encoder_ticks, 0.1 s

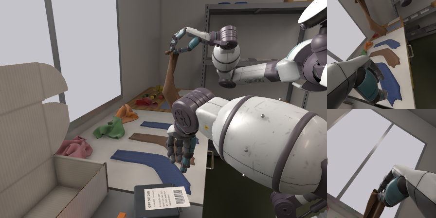R joints 97 44 -43 136 14 -87 58, 716 -121 1233, 76 5 -65, 65 3 76, 0, tips 22 51 151, 29 69 155, 6 65 152. L joints 73 77 -43 118 98 -59 -26, 611 320 906, 1 -3 -100, -51 86 -3, 33, tips 21 -32 153, 30 -85 155, 5 -85 154. Torso joints 376. Base. Camera 538 893 1273, 21 -93 -31, -97 -23 1
3148,2545,1554,3598,2212,1054,2703,0,22,51,151,29,69,155,6,65,152,2882,2919,1562,3390,3160,1375,1750,33,21,-32,153,30,-85,155,5,-85,154,376,0,0,2048

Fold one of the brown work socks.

3157,2521,1542,3615,2193,1027,2706,0,24,72,142,29,52,147,7,62,150,2881,2920,1562,3389,3158,1375,1748,46,21,-25,153,30,-91,155,5,-92,154,376,0,0,2048
